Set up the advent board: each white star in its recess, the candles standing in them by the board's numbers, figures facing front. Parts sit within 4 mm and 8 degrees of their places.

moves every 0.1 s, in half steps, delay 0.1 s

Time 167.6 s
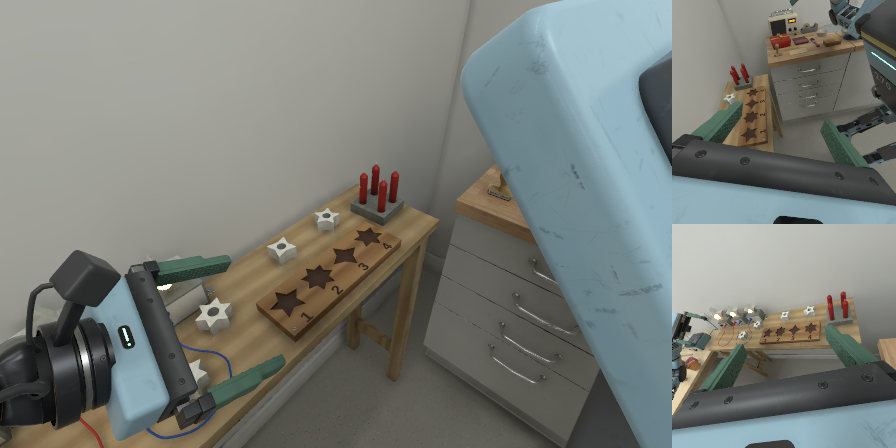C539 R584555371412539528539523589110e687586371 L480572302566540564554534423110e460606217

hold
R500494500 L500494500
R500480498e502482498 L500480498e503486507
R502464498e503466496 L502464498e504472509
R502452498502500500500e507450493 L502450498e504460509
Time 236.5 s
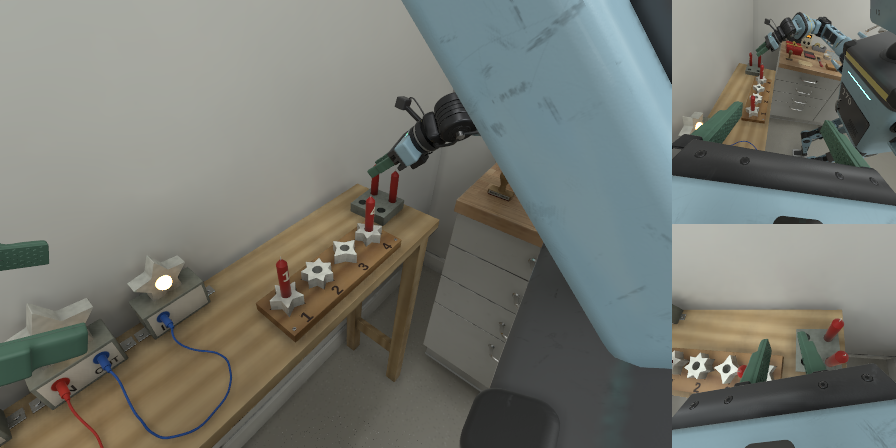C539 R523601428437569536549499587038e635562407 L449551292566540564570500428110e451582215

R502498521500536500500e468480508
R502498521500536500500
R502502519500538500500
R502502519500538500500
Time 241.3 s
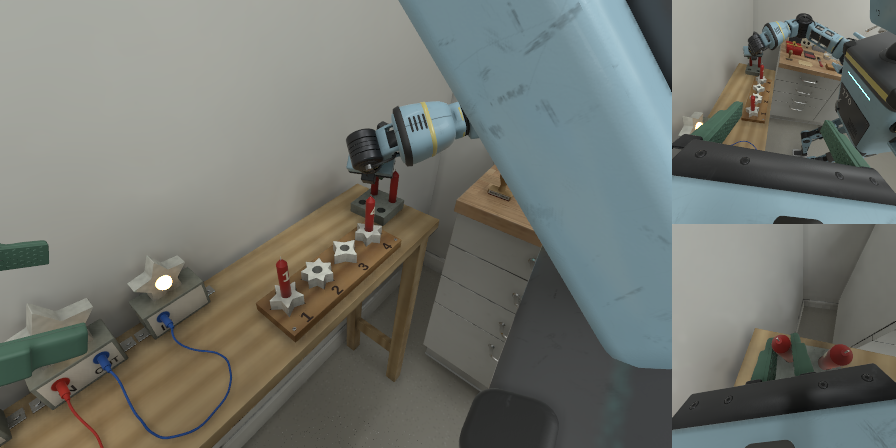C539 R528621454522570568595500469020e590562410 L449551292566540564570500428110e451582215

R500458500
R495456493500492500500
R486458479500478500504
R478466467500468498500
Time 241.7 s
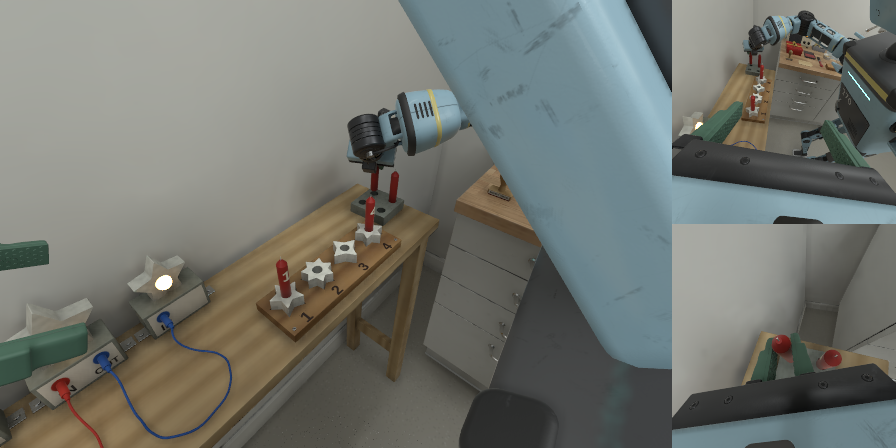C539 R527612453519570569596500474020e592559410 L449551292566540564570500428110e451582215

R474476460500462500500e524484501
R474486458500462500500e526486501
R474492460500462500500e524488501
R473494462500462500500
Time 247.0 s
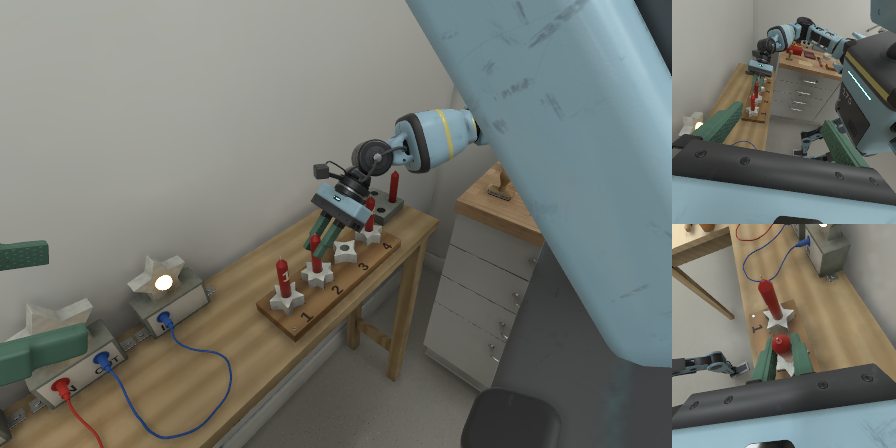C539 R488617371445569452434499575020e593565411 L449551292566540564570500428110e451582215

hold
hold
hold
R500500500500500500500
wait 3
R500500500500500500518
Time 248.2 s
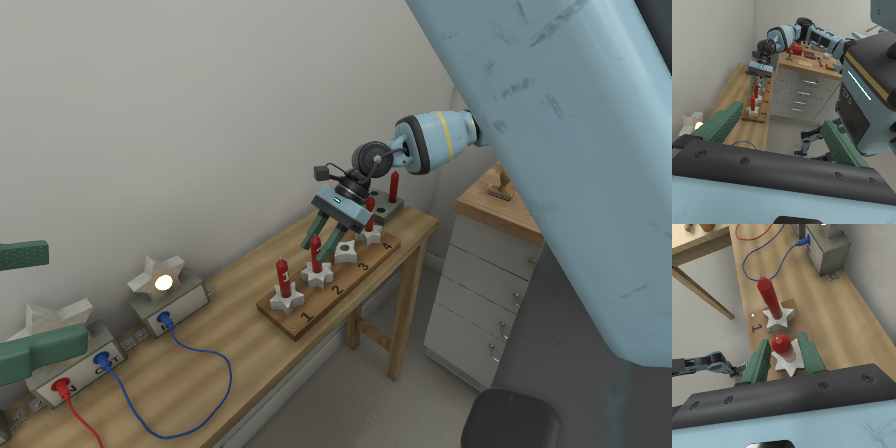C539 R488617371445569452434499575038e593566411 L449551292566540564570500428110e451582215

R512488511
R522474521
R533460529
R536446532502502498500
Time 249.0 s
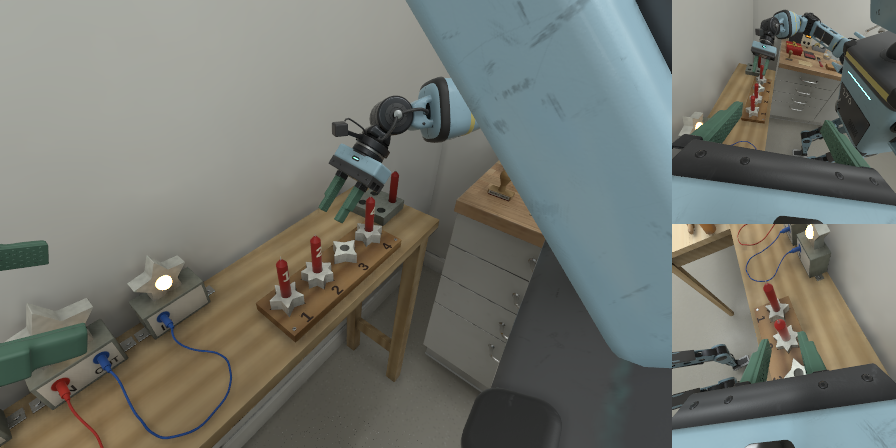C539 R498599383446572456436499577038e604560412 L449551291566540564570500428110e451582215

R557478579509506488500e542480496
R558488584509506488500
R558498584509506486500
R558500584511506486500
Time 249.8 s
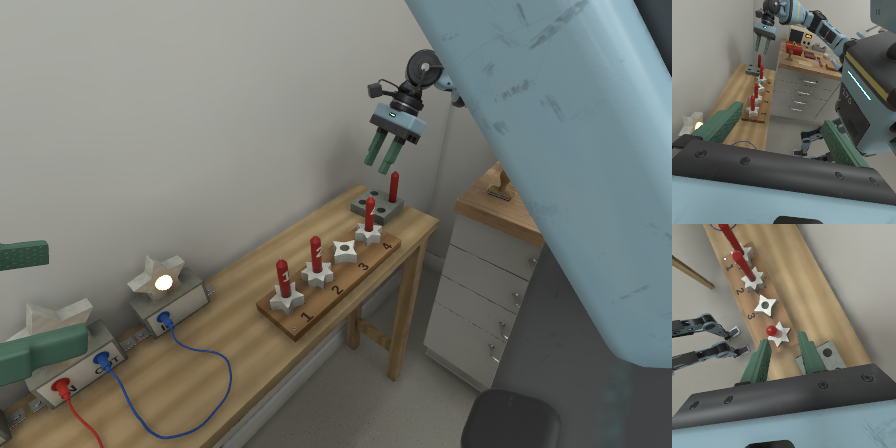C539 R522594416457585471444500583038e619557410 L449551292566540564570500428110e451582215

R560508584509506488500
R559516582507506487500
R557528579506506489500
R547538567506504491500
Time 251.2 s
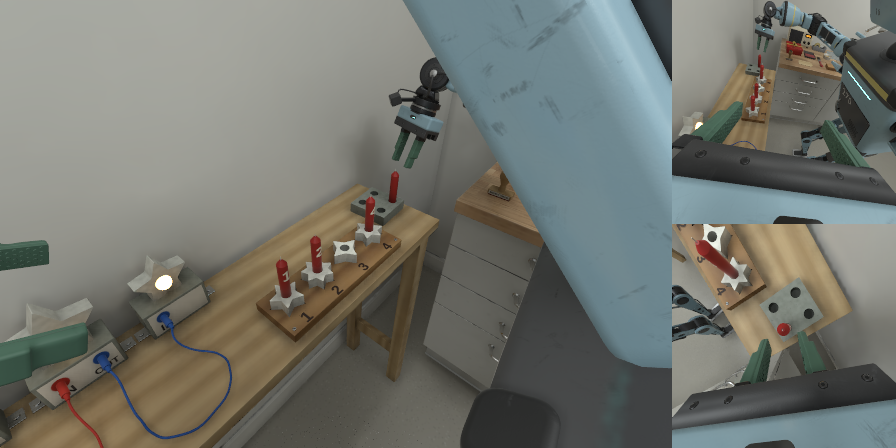C539 R542607444468593481450500587038e623560410 L449551292566540564570500428110e451582215

R482532488
R480540488
R486542491
R491542494
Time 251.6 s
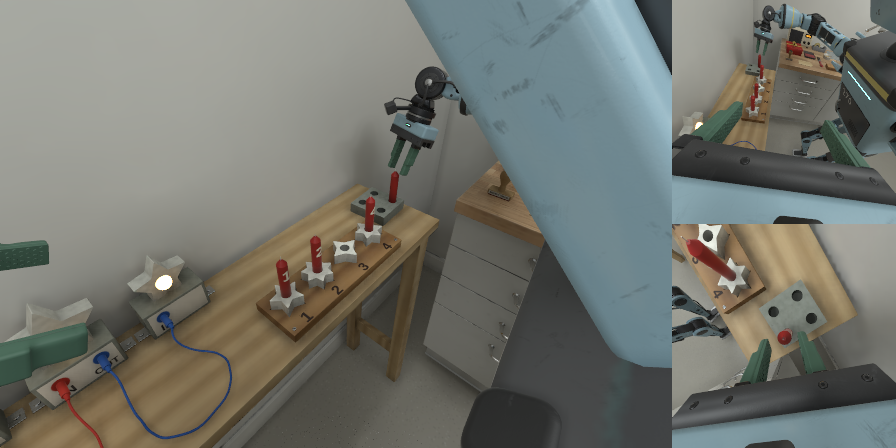C539 R539612442468593481450500587038e622561410 L449551292566540564570500428110e451582215

R493542494
R496534497
R500524500
R500512500
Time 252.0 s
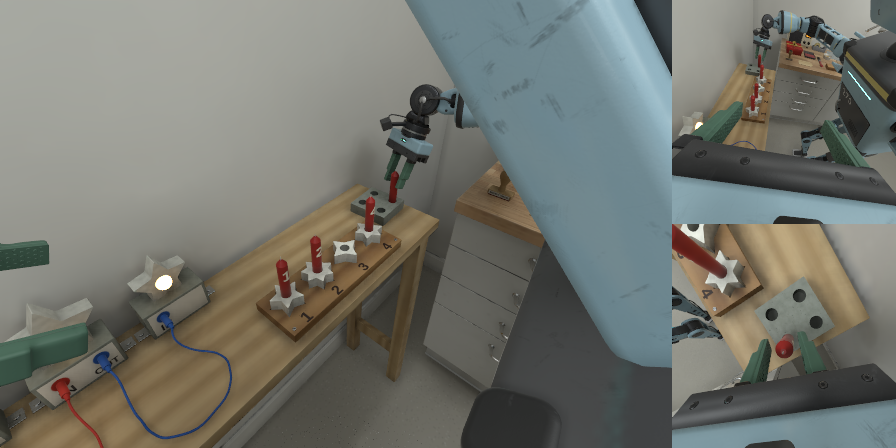C539 R538621441468593481450500587038e620563411 L449551292566540564570500428110e451582215

hold
hold
hold
R500500500500500500476
hold
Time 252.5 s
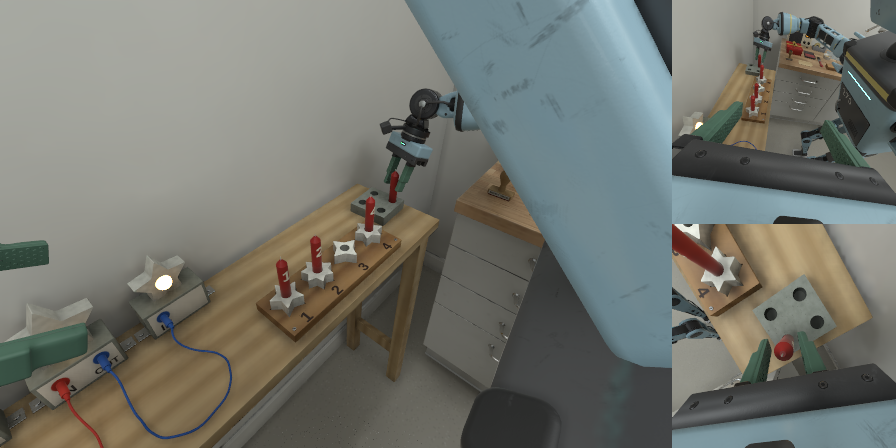C539 R538623441468593481450500587038e620564411 L449551292566540564570500428110e451582215

hold
hold
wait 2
R500494500500500500493
R500482500
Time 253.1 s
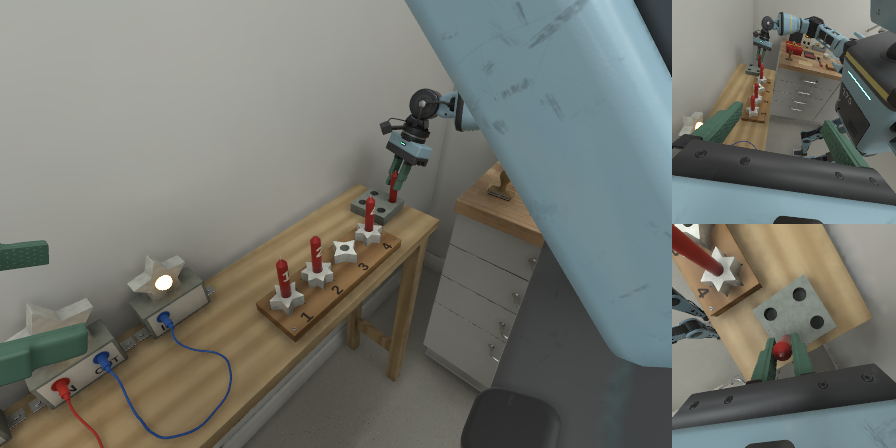C539 R538623441468593482450500587020e620564411 L449551292566540564570500428110e451582215

R500468500
R500458500
R494446499500508500500
R485436495500522500500
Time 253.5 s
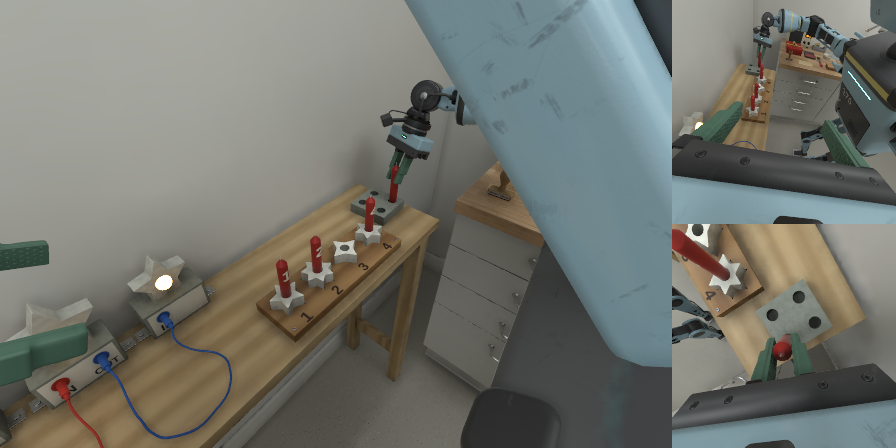C539 R538617441468593482450500587020e621562411 L449551292566540564570500428110e451582215

R479430494500532500500e503472496
R479434494500536500500e501472496
R479438492500538500500e501474496
R483446492500538500500
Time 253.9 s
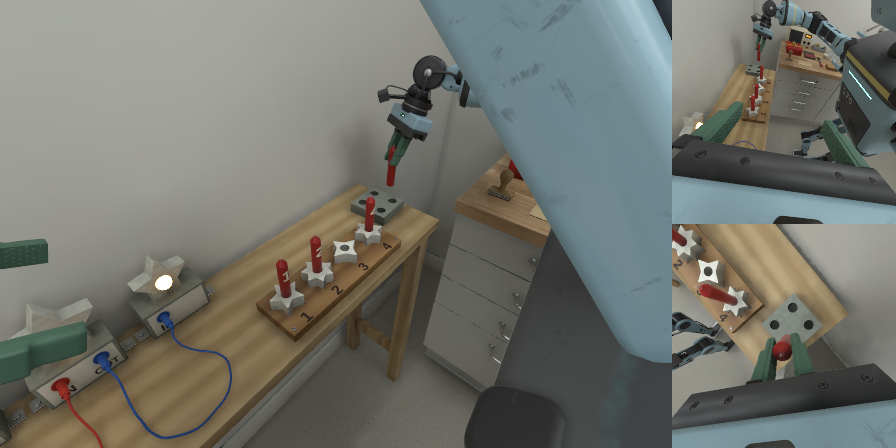C539 R534602440464593488469500595020e621557410 L449551292566540564570500428110e451581215

R481442492500538502500
R481450492500538500500
R482454490500538500500
R482456486500538500500
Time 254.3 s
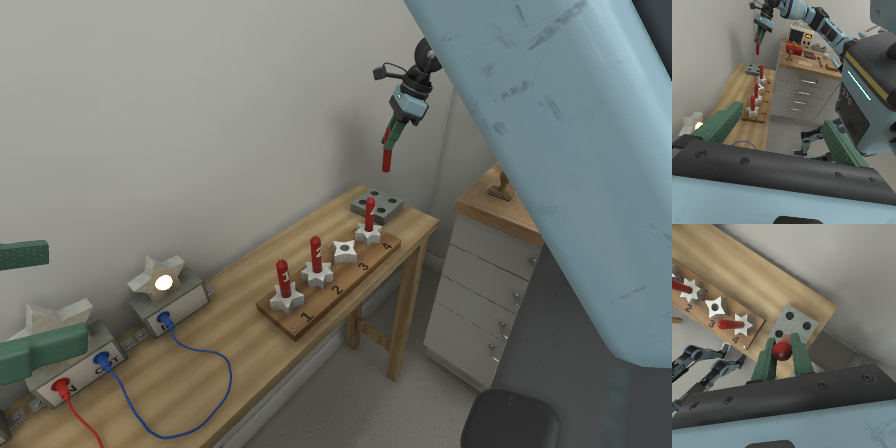C539 R531592438462593497494500600020e621553409 L449551292566540564570500428110e451582215

R481458484500538500500
R481460482500538500500
R482464480500538500500
R480466478500538500500e483470494
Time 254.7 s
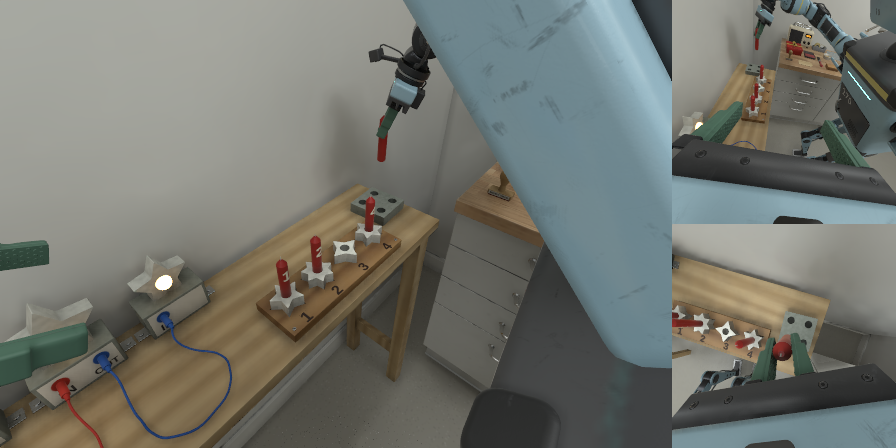C539 R526582435464593509525500597020e618549409 L449551292566540564570500428110e451582215

R481470474500538500500
R480476469500538500500
R480482467500538500500e472488498
R480484467500538500500e465490499
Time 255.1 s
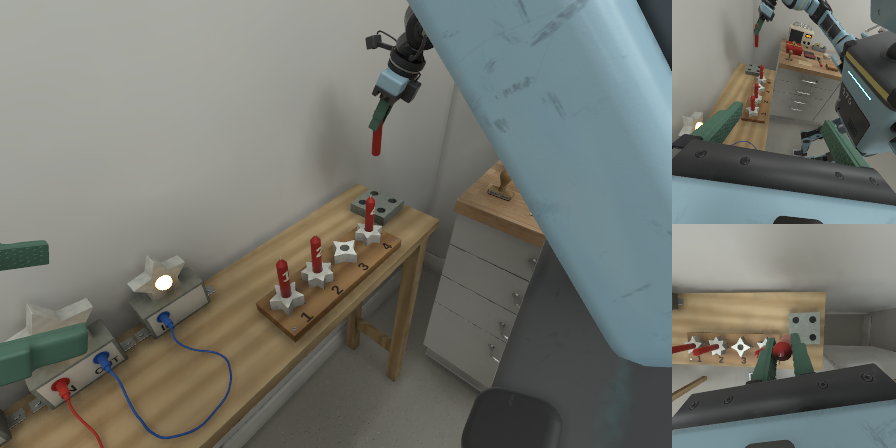C539 R522575429468593519551501586020e614543408 L449551292566540564570500428110e451582215

R481490465500538500500
R481494463500538500500
R481498463500538500500
R481502461500536500500
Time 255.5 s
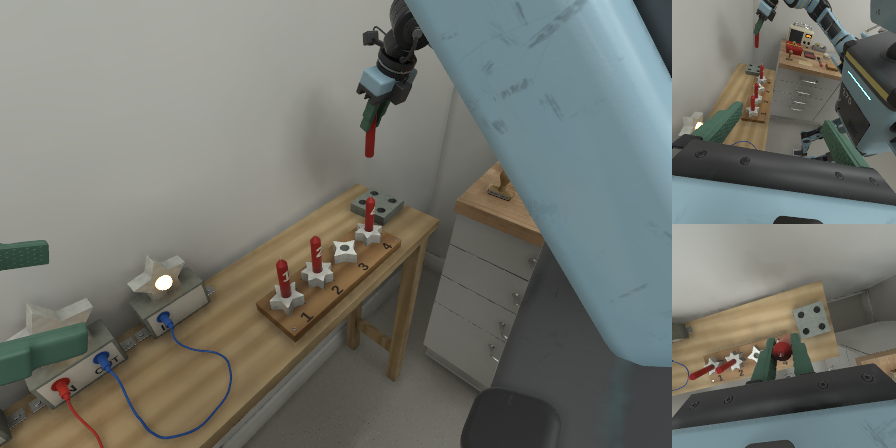C539 R518573422474593527574500568020e607540407 L449551292566540564570500428110e451582215

R483506462500538500500
R483510462500538500500
R483514462500538500500e458480487
R483520464500538500500e458484487
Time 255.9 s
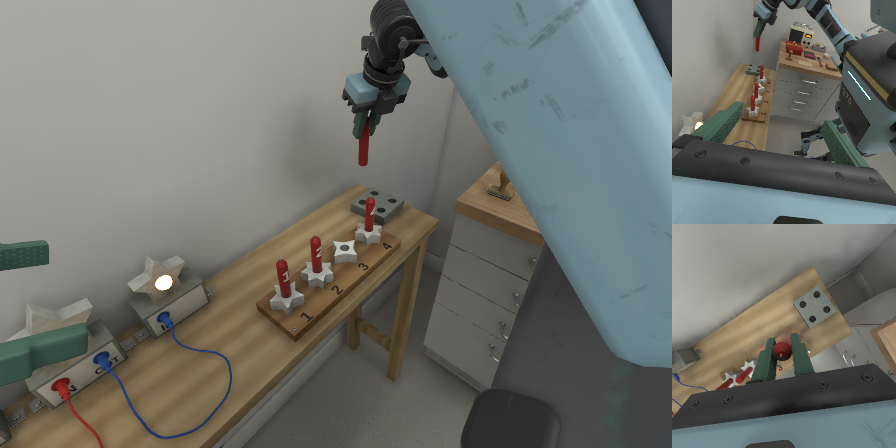C539 R514574413483593533589501545020e599536405 L449551292566540564570500428110e451582215

R485524464500538500500e458488487
R487530465500538500500
R486532467500538500500
R488536469500538500500
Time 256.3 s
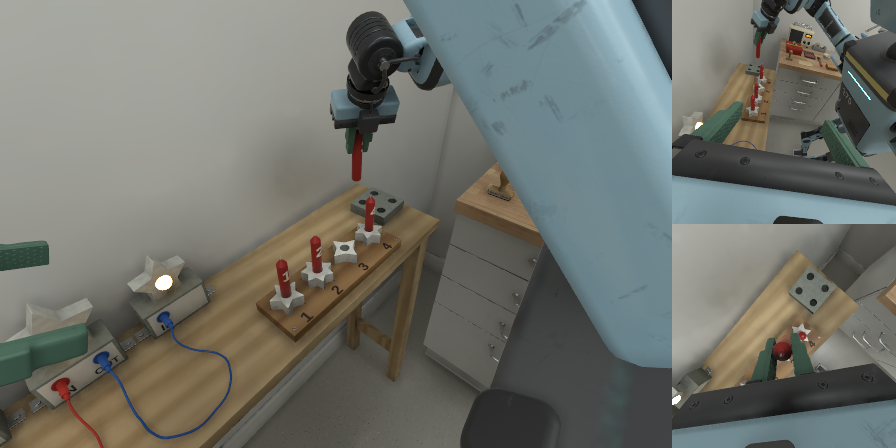C539 R511579406493593537598501518020e590533403 L449551292566540564570500428110e451582215

R490540471500538500500
R489546473500538500500
R491550474500536500500
R491554474500536502500
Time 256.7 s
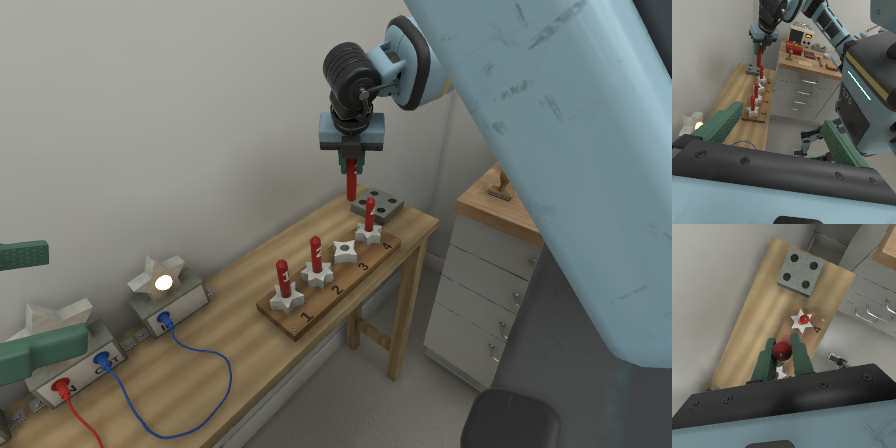C539 R508588399504593537599500489020e580535400 L449551292566540564570500428110e451582215

R491560474500538502500e459516490
R491566474500538500500e457522489
R493562476500530500500e463522490
R494554480498518500500
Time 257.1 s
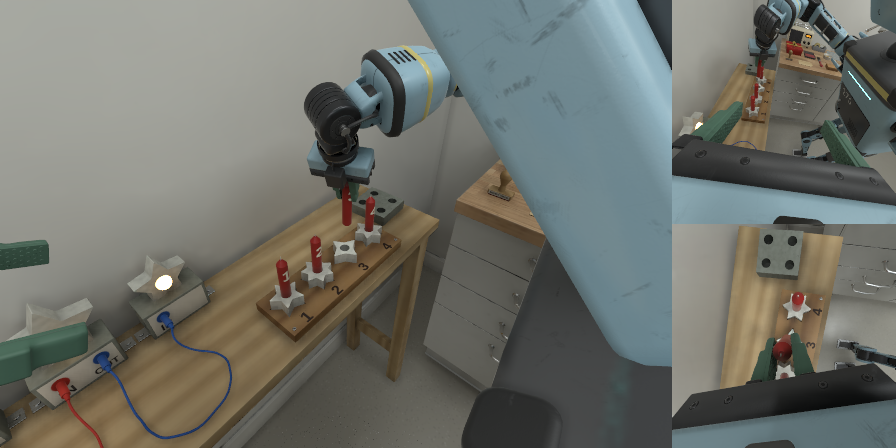C539 R506601394513593535593501462020e571539398 L449551292566540564570500428110e451582215

R494538489
R497522495500502500500
R500510498
R500504500
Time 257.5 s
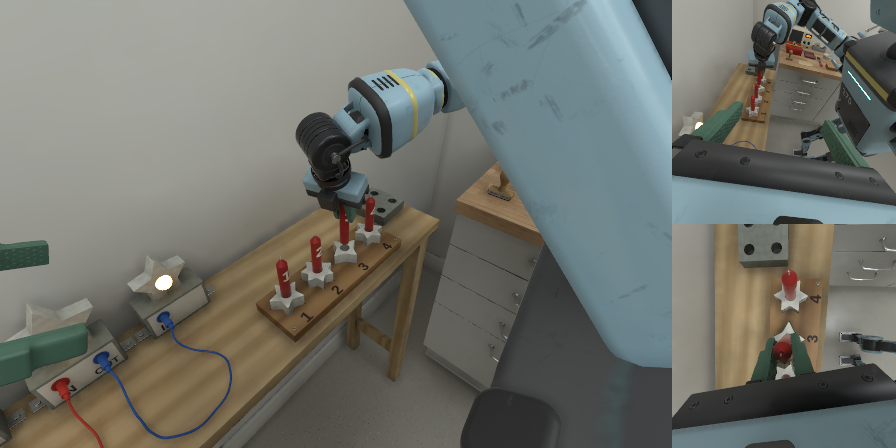C539 R505610391517593533589500454020e567542397 L449551292566540564570500428110e451582215

R500502500
hold
R500500500
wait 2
R500506500500502502500
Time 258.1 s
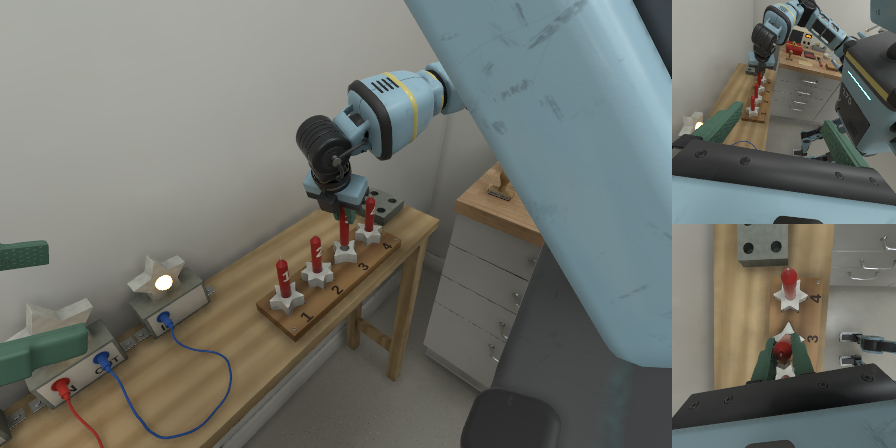C539 R505610391517593533589500455020e567543397 L449551292566540564570500428110e451582215

R502512500497502504500
R502516500
R502518500
R500522500
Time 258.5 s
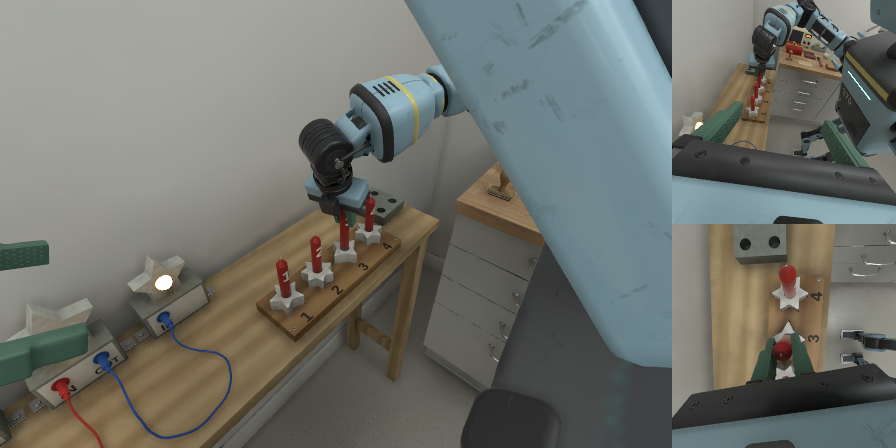C539 R505613391515594532589501454020e568544398 L449551292566540564570500428110e451582215

R500524500
R500522500
R500518500
R500510500
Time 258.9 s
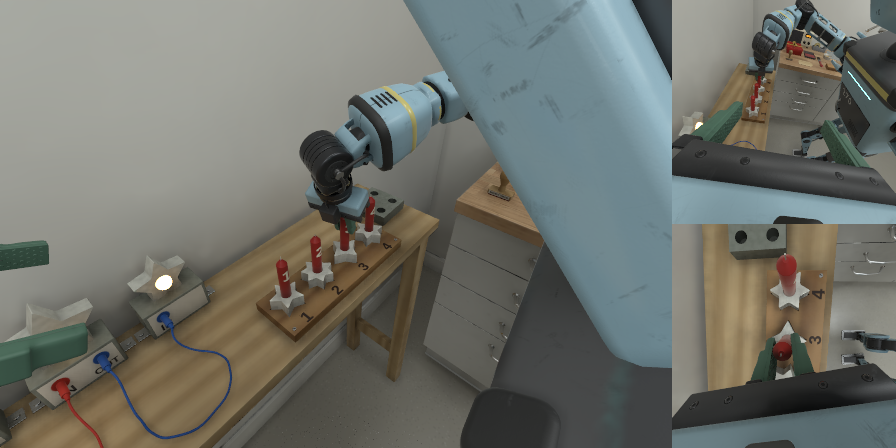C539 R505617391515594532589501454020e567546399 L449551292566540564570500428110e451582215

R500504500
hold
hold
R500502500500500500511
hold
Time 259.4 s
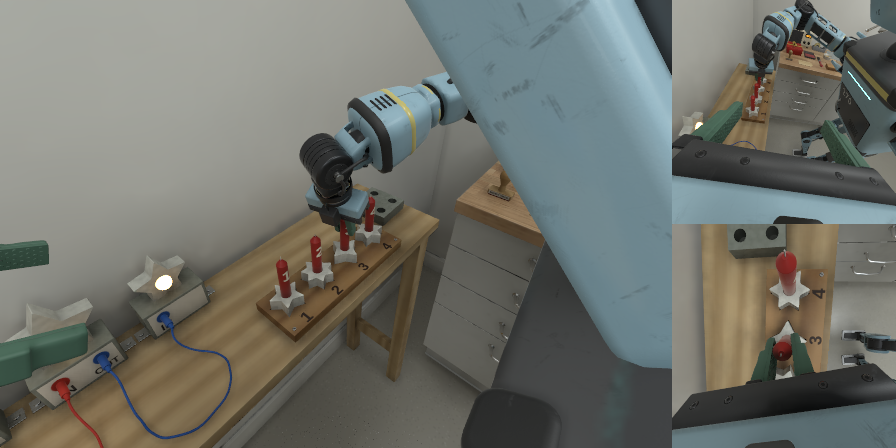C539 R505618391516593532589501454020e567547399 L449551292566540564570500428110e451582215

hold
hold
R499488496
R496468489
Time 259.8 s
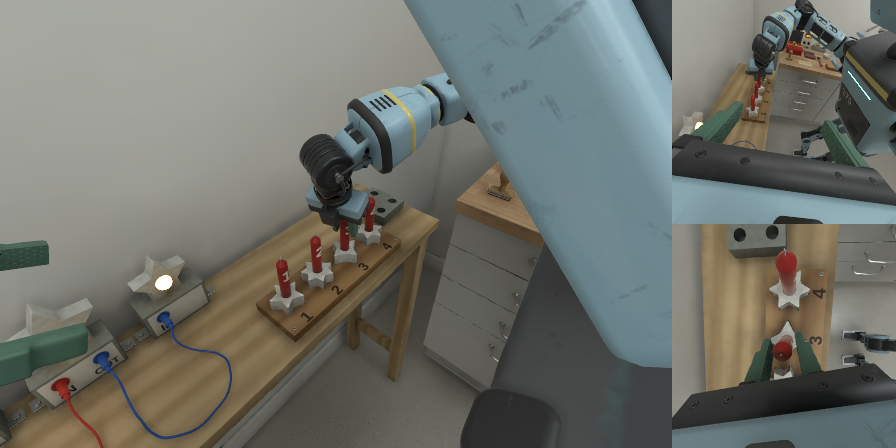C539 R505618391516593532589501454031e567547399 L449551292566540564570500428110e451582215

R490442481
R485420472
R496412471
R520420473e518454491
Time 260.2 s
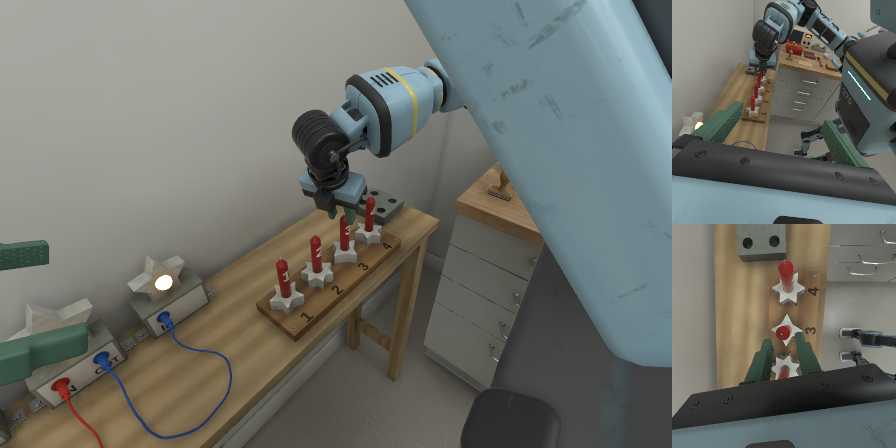C539 R503605386515593532589501454031e566542397 L449551292566540564570500428110e451582215

R546434475e536456501
R561448470
R570460466
R571464462
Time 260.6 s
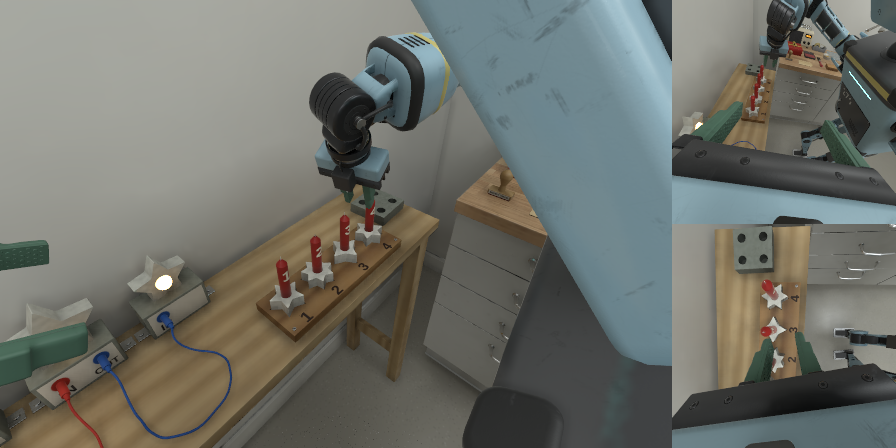C539 R514591380515593532589502454031e573533396 L449551292566540564570500428110e451582215

R565470464
R552476474
R534486485
R514494493
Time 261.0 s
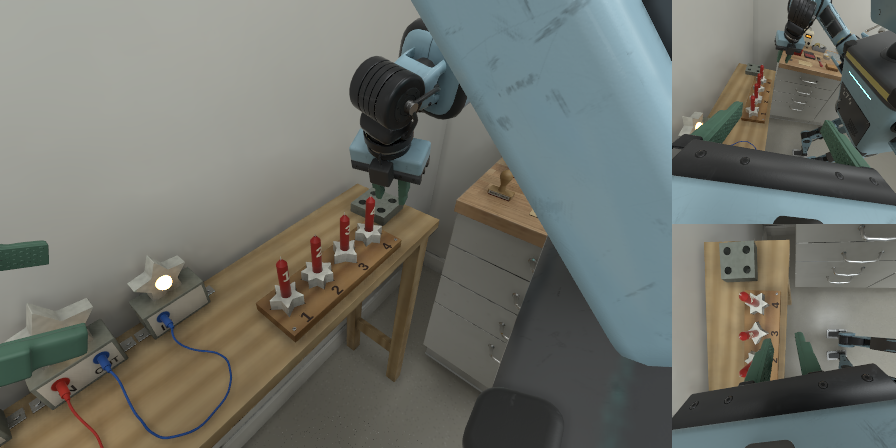C539 R526585373515593533589502454031e582529398 L449551292566540564570500428110e451582215

hold
hold
hold
hold
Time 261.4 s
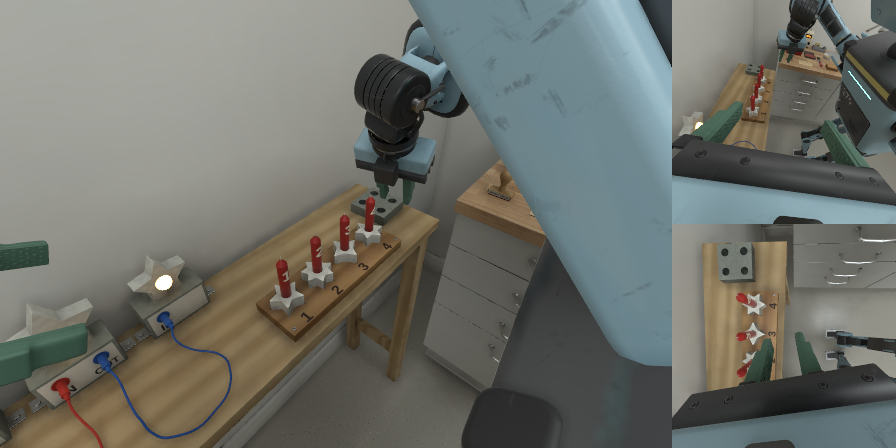C539 R527585373515593532589501454031e583529398 L449551292566540564570500428110e451582215

hold
hold
hold
hold
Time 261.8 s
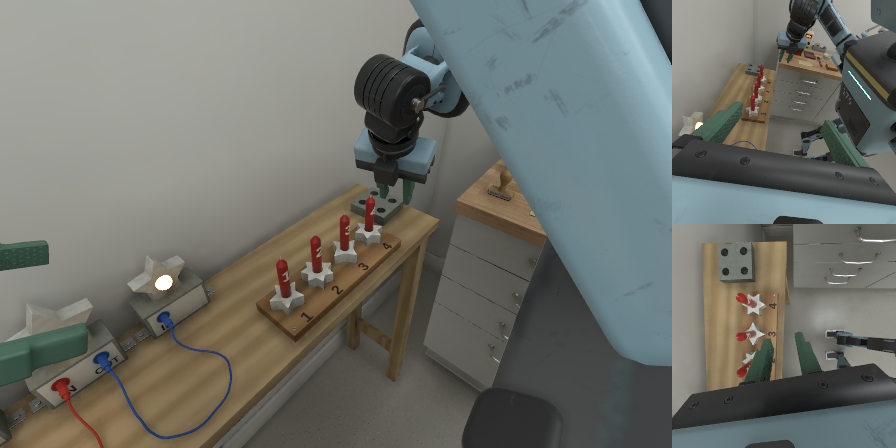C539 R527585373515593532589501454031e582529398 L449551292566540564570500428110e451582215

hold
hold
hold
hold
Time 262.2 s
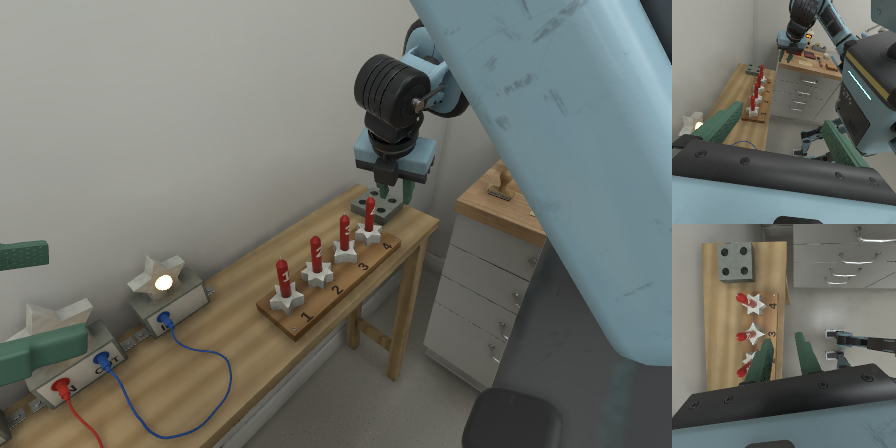C539 R527585373515593532589501454031e582529398 L449551292566540564570500428110e451582215

done
